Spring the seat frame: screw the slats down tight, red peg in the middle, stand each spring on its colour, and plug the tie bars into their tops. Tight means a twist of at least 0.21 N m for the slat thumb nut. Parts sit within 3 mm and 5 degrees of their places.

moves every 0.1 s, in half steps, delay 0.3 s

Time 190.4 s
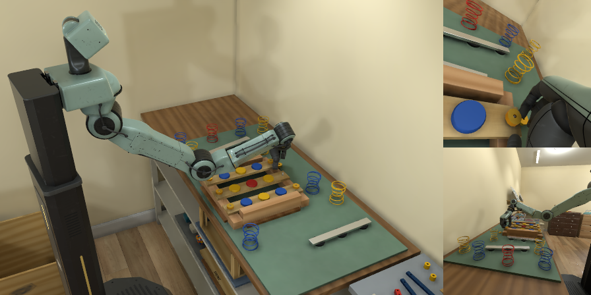C532 R559763642499600500508500600017t522531629i523582631m508552590r487548580e482729591

R503500520
R499500534i500498499
R469500529i499500500
R443500511i500501500
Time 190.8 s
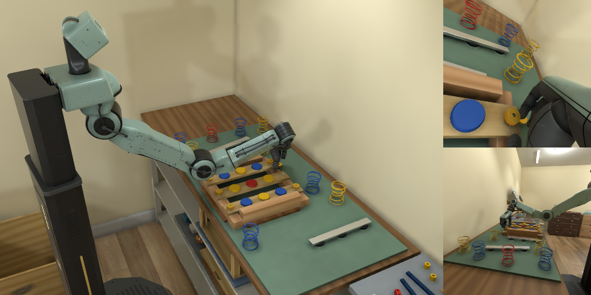C532 R559763643500600500508500600016t522531629i523581630m508552590r487548580e482729592

R453500486
R482500471
R529500472
R559502487
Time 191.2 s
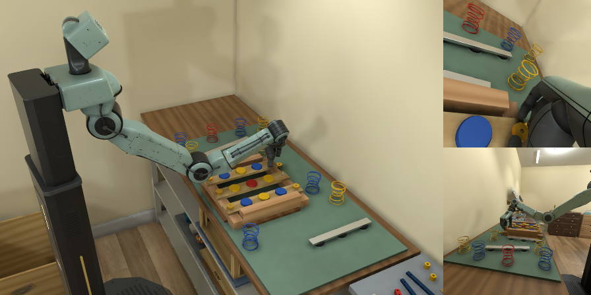C532 R551763645500600500508500600016t522531629i523581630m508552590r487548580e476735593

R550500512
R515500529
R469498529i500499500
R441498513
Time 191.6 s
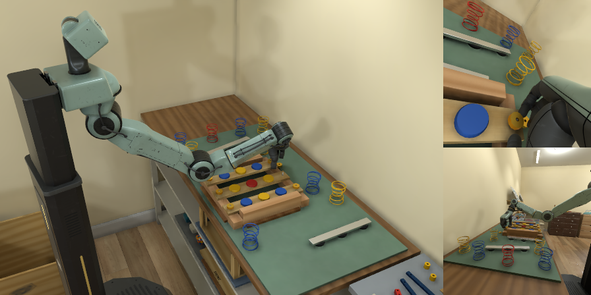C532 R559763644499600500508500600017t522531629i523582630m508552590r487548580e482729592

R452500487
R484502469
R531500471
R559500487
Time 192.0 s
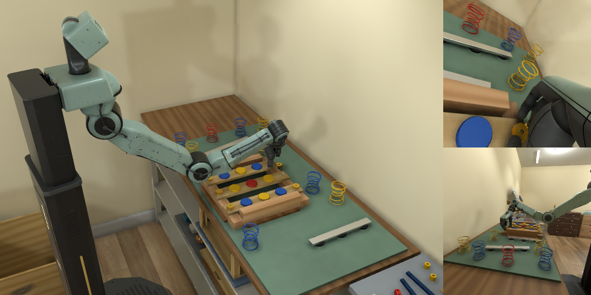C532 R551763645500600500508500600017t522531629i523581630m508552590r487548580e476735593

R550500512
R516500531
R469498529
R441498513
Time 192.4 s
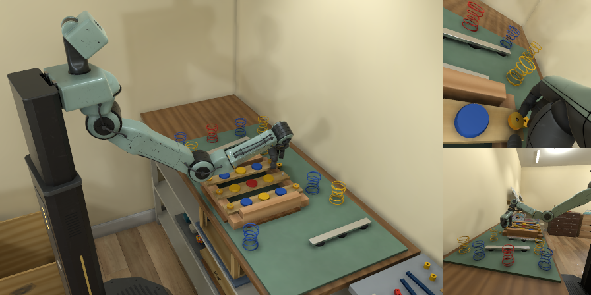C532 R559763643499600500508500600017t522531629i523582631m508552590r487548580e482729592

R452502487
R484500469
R531500471
R559502487
